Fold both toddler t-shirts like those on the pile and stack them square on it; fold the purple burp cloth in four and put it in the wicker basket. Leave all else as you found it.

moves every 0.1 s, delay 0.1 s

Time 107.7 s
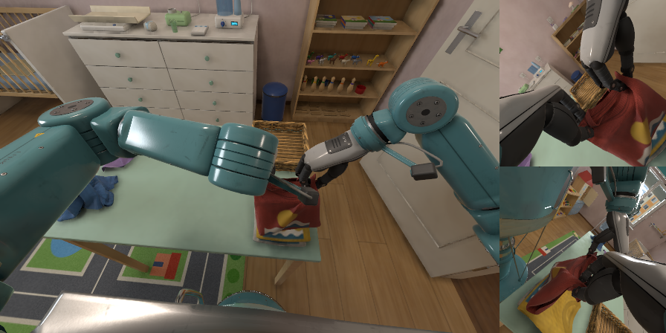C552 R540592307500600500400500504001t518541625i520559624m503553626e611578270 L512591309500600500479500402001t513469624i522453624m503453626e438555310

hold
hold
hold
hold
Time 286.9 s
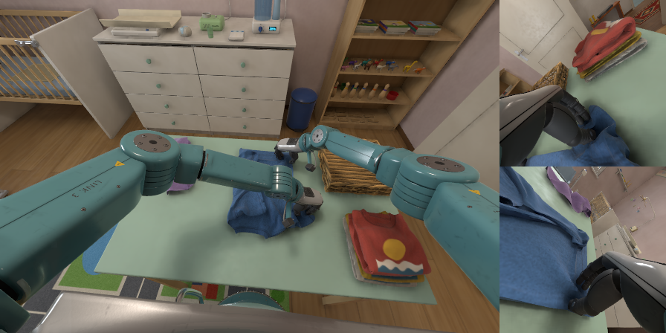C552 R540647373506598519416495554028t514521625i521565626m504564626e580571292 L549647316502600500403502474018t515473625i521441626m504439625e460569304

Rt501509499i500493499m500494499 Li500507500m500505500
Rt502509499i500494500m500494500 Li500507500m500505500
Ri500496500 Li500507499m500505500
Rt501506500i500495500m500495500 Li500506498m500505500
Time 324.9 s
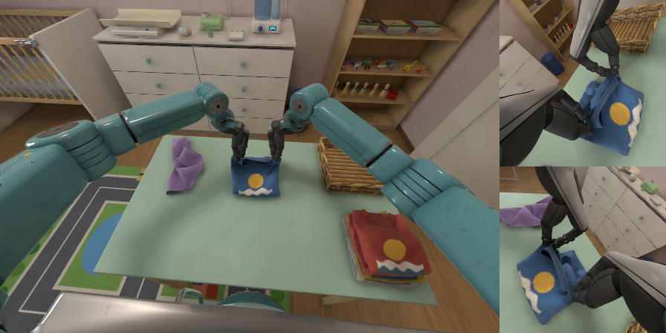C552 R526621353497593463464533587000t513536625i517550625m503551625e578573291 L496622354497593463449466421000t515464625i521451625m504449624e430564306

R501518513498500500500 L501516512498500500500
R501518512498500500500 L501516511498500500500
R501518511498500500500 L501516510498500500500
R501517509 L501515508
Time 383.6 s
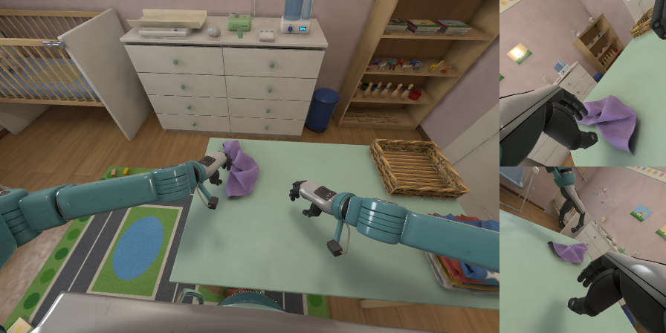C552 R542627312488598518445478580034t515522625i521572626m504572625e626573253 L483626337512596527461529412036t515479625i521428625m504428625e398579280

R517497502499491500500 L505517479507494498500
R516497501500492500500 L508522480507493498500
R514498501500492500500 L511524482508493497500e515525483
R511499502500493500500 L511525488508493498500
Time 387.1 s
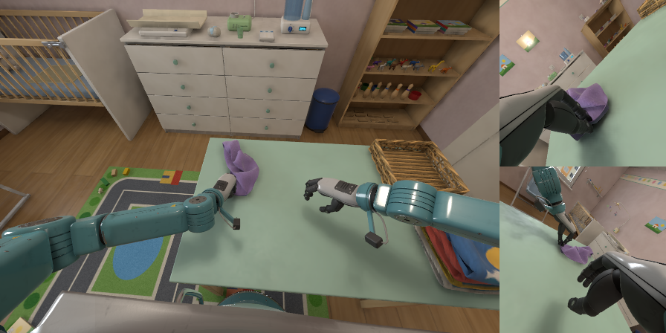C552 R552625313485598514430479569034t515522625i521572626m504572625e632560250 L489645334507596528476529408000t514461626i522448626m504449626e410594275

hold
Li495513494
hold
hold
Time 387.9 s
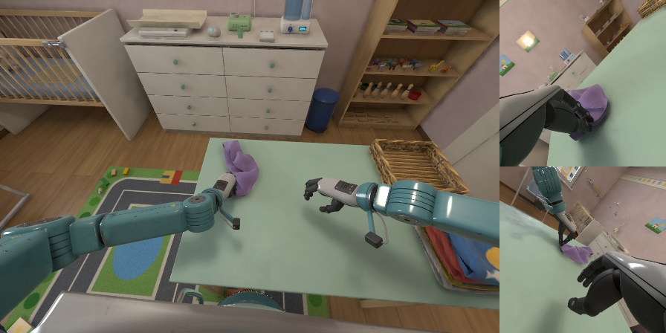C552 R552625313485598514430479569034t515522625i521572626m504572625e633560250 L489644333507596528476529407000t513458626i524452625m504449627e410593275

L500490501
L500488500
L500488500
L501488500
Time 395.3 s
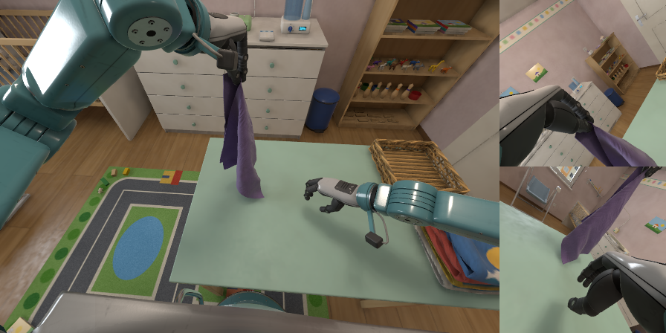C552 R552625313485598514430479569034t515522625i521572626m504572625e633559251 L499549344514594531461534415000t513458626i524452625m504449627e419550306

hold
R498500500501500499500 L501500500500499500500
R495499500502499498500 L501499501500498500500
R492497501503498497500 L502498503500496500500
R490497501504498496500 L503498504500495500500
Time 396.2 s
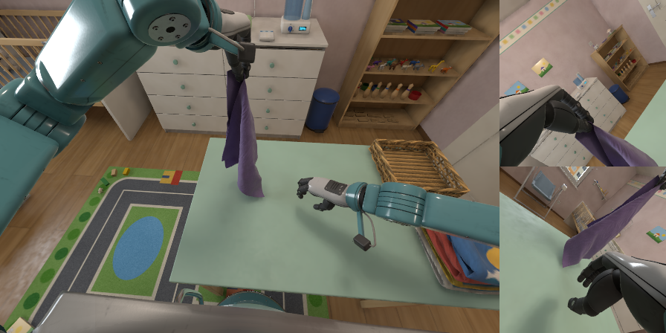C552 R547623314493597522426480564034t515522625i521572626m504572625e630563254 L500548346511594532470534411000t513458626i524452625m504449627e424548308

R485496502506497494500 L504498505500493500500
R485496501506497494500 L505498505500493500500
R486495501506497494500 L505498505500494500500
R486495502506497494500 L505498504501493500500
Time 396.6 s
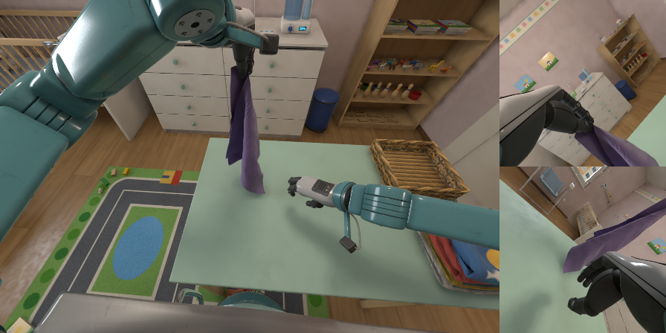C552 R541621315501595531421481559034t515522625i521572626m504572625e626566259 L502547348507594533479534408000t513458626i524452625m504449627e429546309

R486496502506497494500 L504498504501493500500
R486496501506497494500 L504498505500493500500
R486496501506497494500 L505498505500493500500
R485496502506497495500e487504514 L505497505500493500500
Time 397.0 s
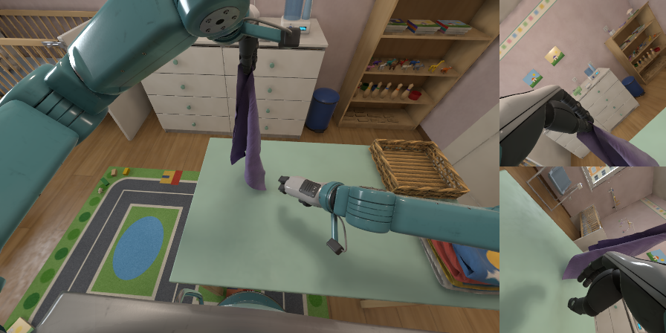C552 R535619316508592539417484554034t515522625i521572626m504572625e621570264 L504546350504594534488534407000t513458626i524452625m504449627e434544310

R486496502506497495500 L504498505500494500500
R486496502506498494500 L504498505500493500500
R486496501506498494500 L505498505500493500500e510490501
R486496501506497494500 L505498505500493500500e508487501
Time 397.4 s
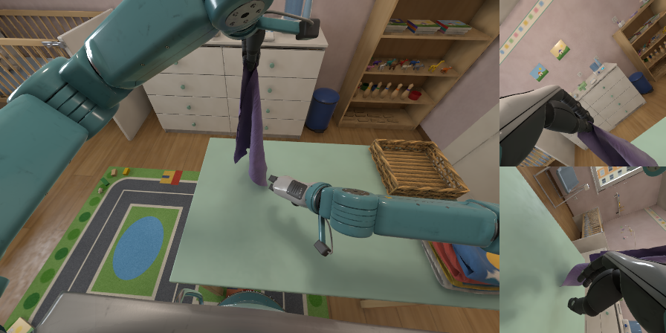C552 R529617317513587548414486549034t515522625i521572626m504572625e615572270 L506545352501594534498534406000t513458626i524452625m504449627e440542311

R486496501506497494500 L505498505500494500500e508488500
R486496502506497494500 L504497505500493500500e510489500
R486496502506497494500 L504497505501493500500e510490500
R486497501506497494500 L505499504501493500500e511490500
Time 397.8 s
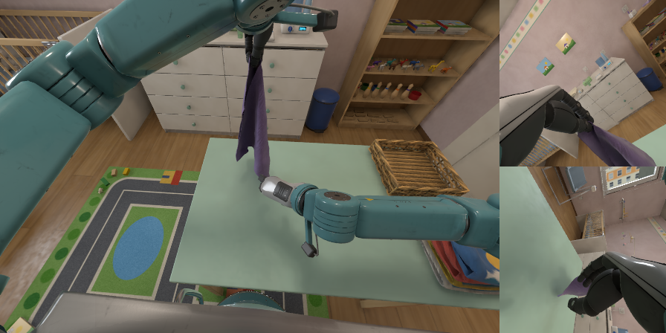C552 R523615318519581556411490545034t515522625i521572626m504572625e609574275 L508544354497594534508534406000t513458626i524452625m504449627e444537311

R486496502505497494500 L504498505500493500500e510488499
R486496502506497494500 L504497505500494500500e509487498
R486496501506497494500 L504497505500494500500e509488498
R486497501506497494500 L505498504500493500500e511490498
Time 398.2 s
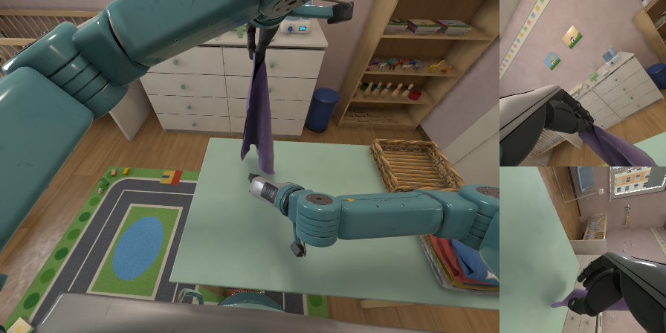C552 R517614319523574564408494540034t515522625i521572626m504572625e601575280 L509544356493594534517534408000t514458626i524452625m504449627e448532311

R488497502505498495500 L505499505500494500500e510491498
R490497501504498496500 L504498504500495499500e508491498
R492498500503498497500 L502498503500496500500e505492498
R494498501503499498500 L501499502500497500500e506495499
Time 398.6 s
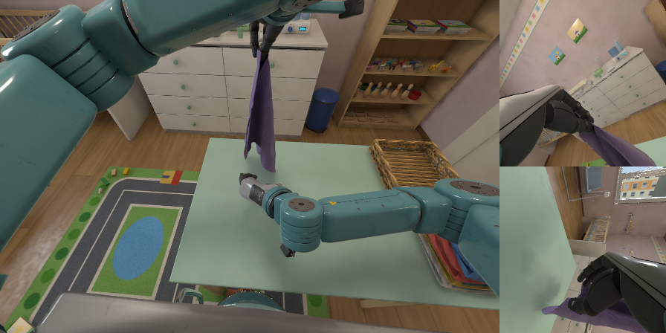C552 R512612320526567570407499536034t515522625i521572626m504572625e595576284 L511543358491594533525534409000t514458626i524452625m504449627e453528310

L501500501e502496499
R499500500
hold
hold
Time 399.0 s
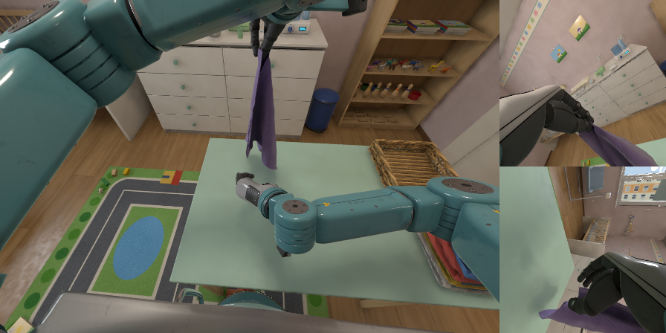C552 R511612321527564572407500536034t515522625i521572626m504572625e593576284 L511543359490594532528534410000t514458626i524452625m504449627e454527310

hold
hold
hold
hold
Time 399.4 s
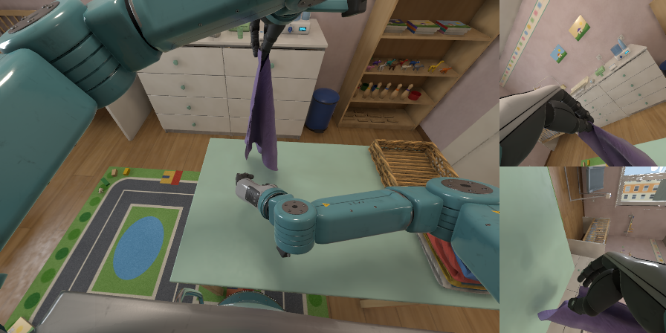C552 R511612321527564572406500535034t515522625i521572626m504572625e593576284 L511543359490594532528534410000t514458626i524452625m504449627e454527310

hold
hold
hold
hold
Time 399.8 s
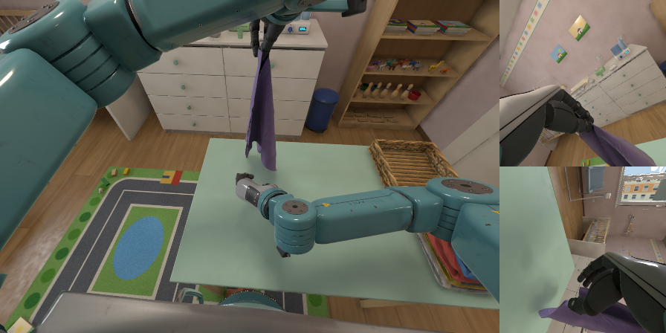C552 R511612321527564572406500535034t515522625i521572626m504572625e593576284 L511543359490594532528534410000t514458626i524452625m504449627e454527310

hold
hold
hold
hold
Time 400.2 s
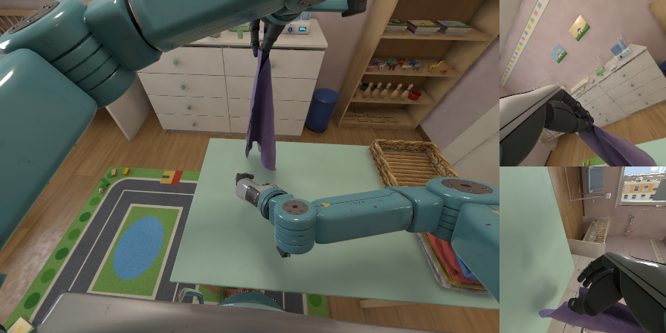C552 R511612321527564572406500535034t515522625i521572626m504572625e593576284 L511543359490594532528534410000t514458626i524452625m504449627e454527310

hold
hold
hold
hold
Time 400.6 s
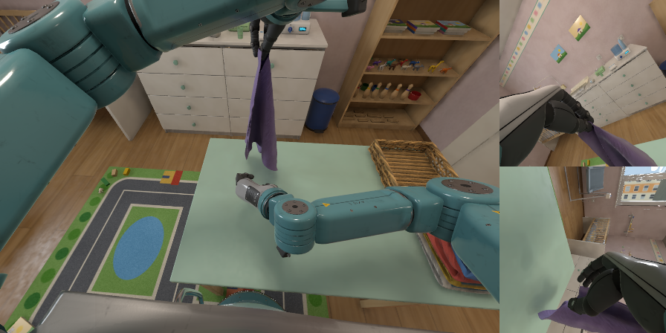C552 R511612321527564572406500535034t515522625i521572626m504572625e593576284 L511543359490594532528534410000t514458626i524452625m504449627e454527310

hold
hold
hold
hold
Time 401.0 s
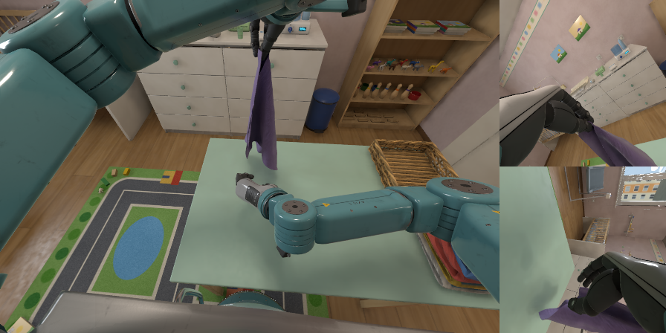C552 R511612321527564572406500535034t515522625i521572626m504572625e593576284 L511543359490594532528534410000t514458626i524452625m504449627e454527310

hold
R501500502501500499500
R502501505
R503502508502499499500
R504502510503499499500
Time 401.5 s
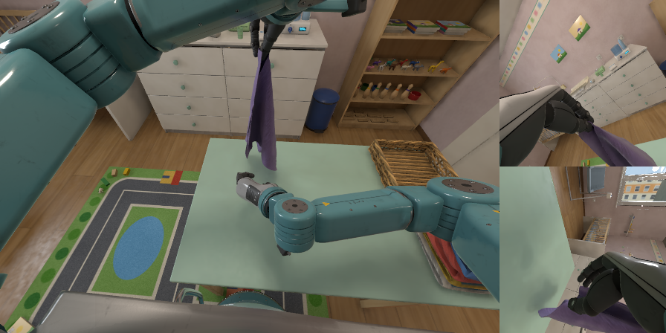C552 R511613322527563572406500535034t515522625i521572626m504572625e593576284 L511543359490594532528534410000t514458626i524452625m504449627e454527310

R504503512503499499500
R504504514504499499500
R504504515504499499500
R503503514504499498500
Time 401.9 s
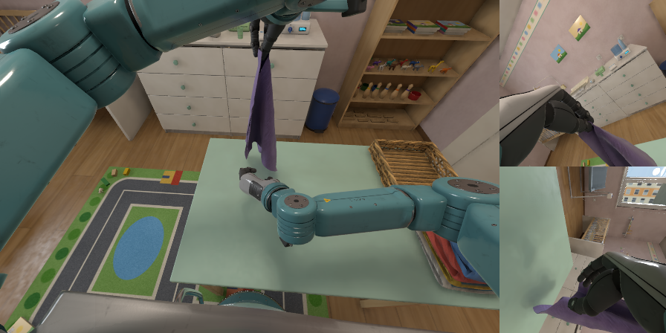C552 R513614328527559576406500534034t515522625i521572626m504572625e595576284 L511543359490594532528534410000t514458626i524452625m504449627e454527310

R502503514504499498500
R502503515504499499500
R502503515504499499500
R501503515504499499500e499498504
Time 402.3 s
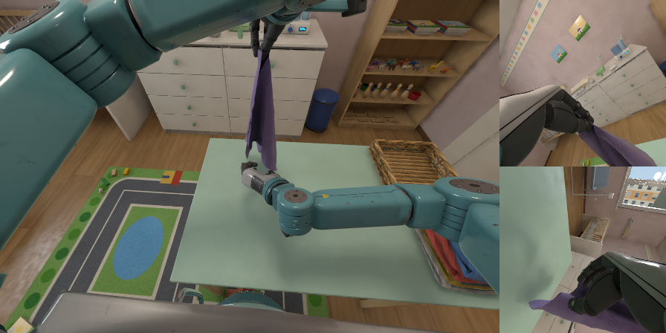C552 R514615334528554580405500533034t515522625i521572626m504572625e595575284 L511543359490594532528534410000t514458626i524452625m504449627e454527310

R501503514503500499500
R501502515502500499500
R500501516
R498502515
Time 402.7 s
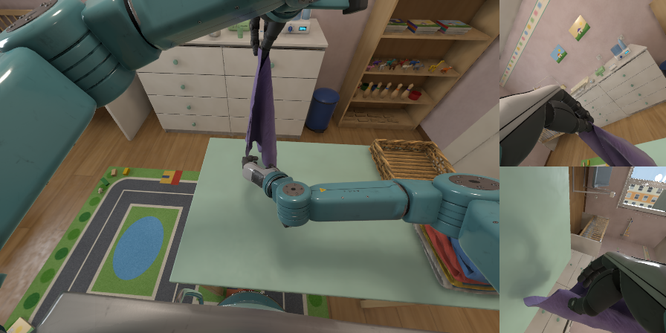C552 R515615340528550582405500532034t515522625i521572626m504572625e594574285 L511543359490594532528534410000t514458626i524452625m504449627e454526310

R498502515
R497501515
R494500514
R492500512
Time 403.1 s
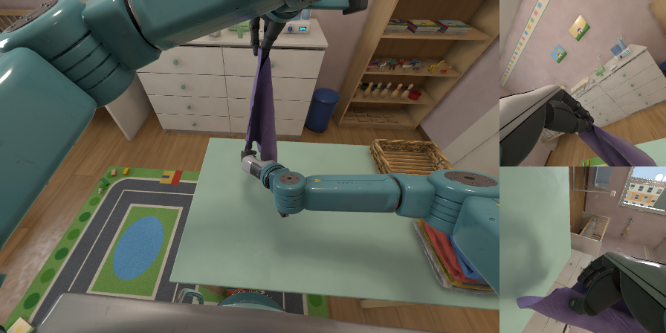C552 R513616347528550582405500532034t515522625i521572626m504572625e592573286 L511543359490594532528534410000t514458626i524452625m504449627e454526310

R489500509
R488499506
R488498504
R488498503e489497505
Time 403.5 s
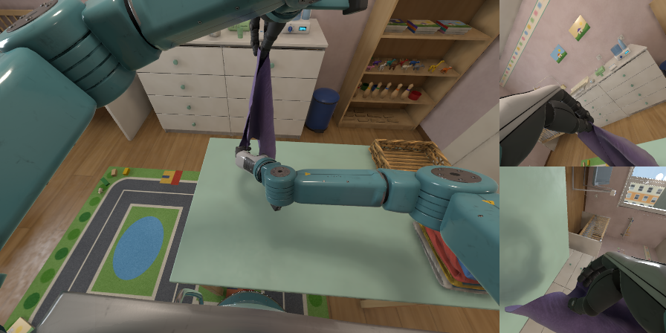C552 R509616351528550582405500532034t515522625i521572626m504572625e588573288 L511543359490594532528534410000t514458626i524452625m504449627e454526310

R490499502
R493499501
hold
R499500500
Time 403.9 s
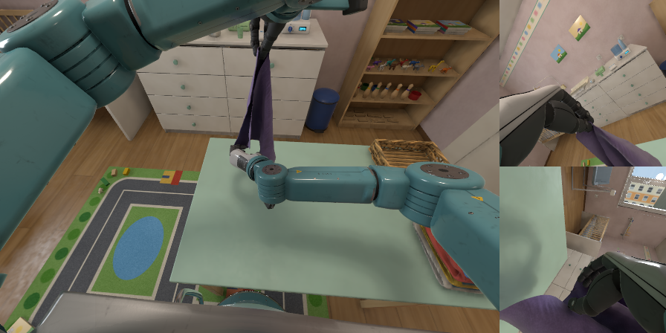C552 R505615352528550582405500532034t515522625i521572626m504572625e584573290 L511543359490594532528534410000t514458626i524452625m504449627e454526310

hold
hold
hold
hold
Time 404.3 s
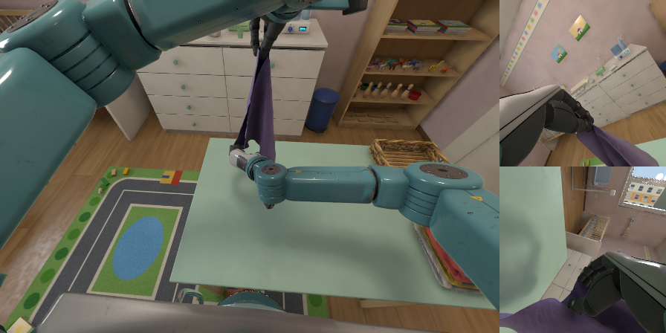C552 R505615352528550582405500532034t515522625i521572626m504572625e583573290 L511543359490594532528534410000t514458626i524452625m504449627e454526310

hold
hold
hold
hold
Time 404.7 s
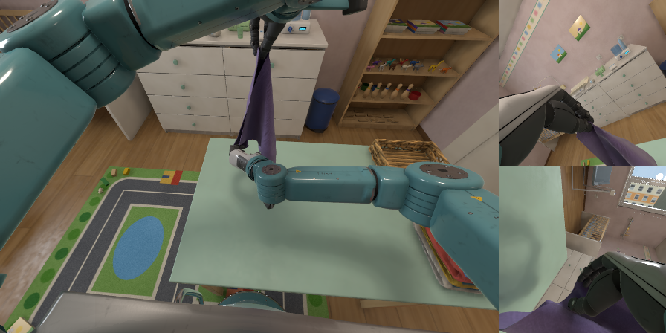C552 R505615352528550582405500532034t515522625i521572626m504572625e583573290 L511543359490594532528534410000t514458626i524452625m504449627e454526310

hold
hold
hold
hold
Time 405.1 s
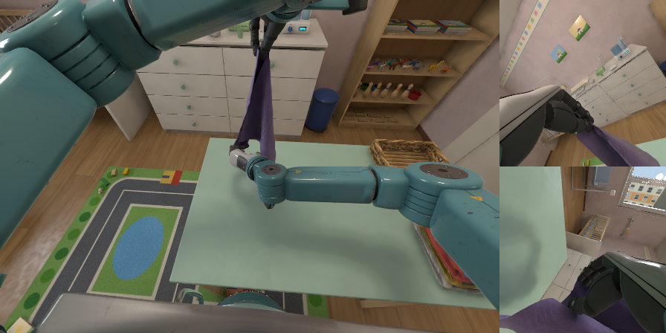C552 R505615352528550582405500532034t515522625i521572626m504572625e583573290 L511543359490594532528534410000t514458626i524452625m504449627e454526310

hold
hold
hold
hold
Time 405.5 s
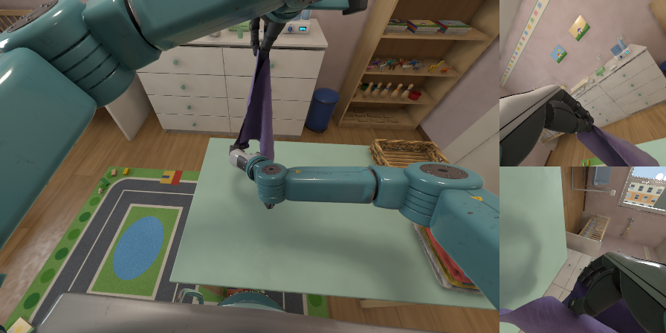C552 R505615352528550582405500532034t515522625i521572626m504572625e583573290 L511543359490594532528534410000t514458626i524452625m504449627e454526310

hold
hold
hold
hold
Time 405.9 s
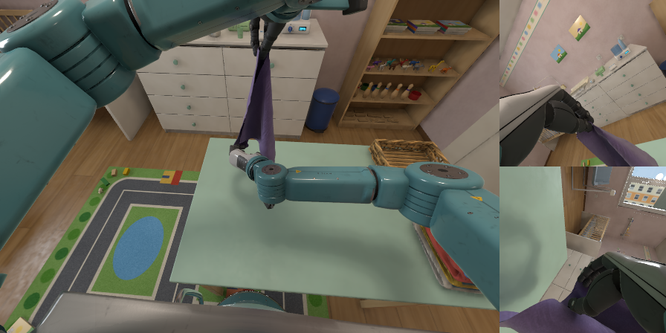C552 R505615352528550582405500532034t515522625i521572626m504572625e583573290 L511543359490594532528534410000t514458626i524452625m504449627e454526310

hold
hold
hold
R499500500
R498500501
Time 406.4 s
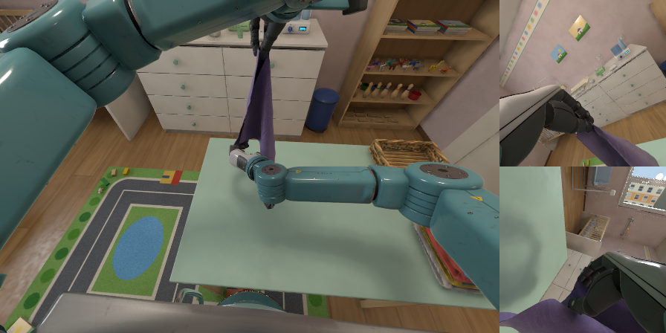C552 R505615352528550582405500532034t515522625i521572626m504572625e583573290 L511543359490594532528534410000t514458626i524452625m504449627e454526310

R496499503
R495498504
R495498504
R494498503
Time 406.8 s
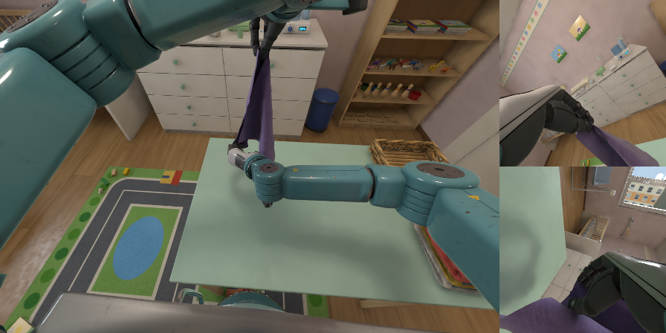C552 R503615353528550582405500532034t515522625i521572626m504572625e582573290 L511543359490594532528534410000t514458626i524452625m504449627e454526310

R494497503
R495496503
R495495503
R496495502
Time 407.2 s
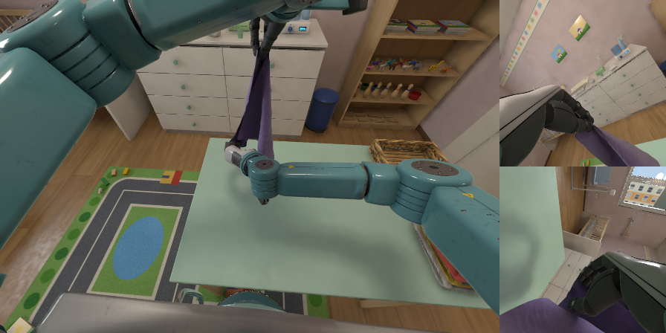C552 R501614354528550582405500532034t515522625i521572626m504572625e579572291 L511543359490594532528534410000t514458626i524452625m504449627e454526310

R497497501
R498498501
hold
hold
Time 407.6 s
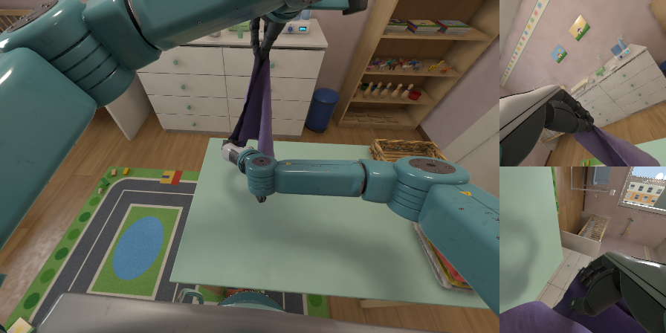C552 R500612355528550582405500532034t515522625i521572626m504572625e578572292 L511543359490594532528534410000t514458626i524452625m504449627e454526310

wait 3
R500498500
R500496501501501500500
R500494502502502500500
R500493501502502499500
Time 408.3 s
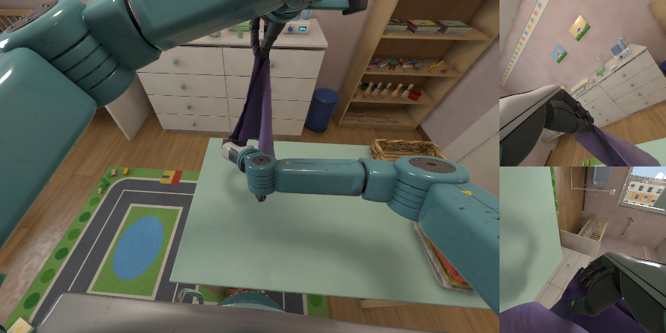C552 R500611355528549582406500533034t515522625i521572626m504572625e578571292 L511543359490594532528534410000t514458626i524452625m504449627e454526310

R500491502503503499500
R500490503503504499500
R500490503503504499500
R500489503504503498500
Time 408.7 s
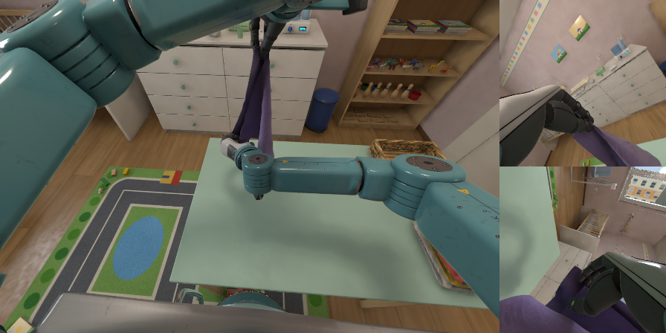C552 R500607356533546583407500537034t515522625i521572626m504572625e576571293 L511543359490594532528534410000t514458626i524452625m504449627e454526310

R501490503504503498500
R501490504503504499500e495494504
R501491504503504499500
R501492503503503499500
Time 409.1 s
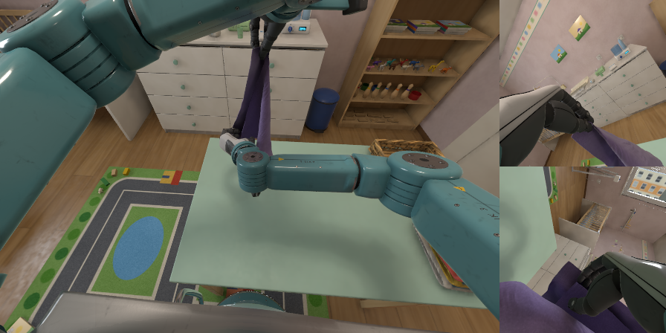C552 R500603357538541583409500542034t515522625i521572626m504572625e574569294 L511543359490594532528534410000t514458626i524452625m504449627e454526310

R501495502502502499500
R501496502501501499500
hold
hold
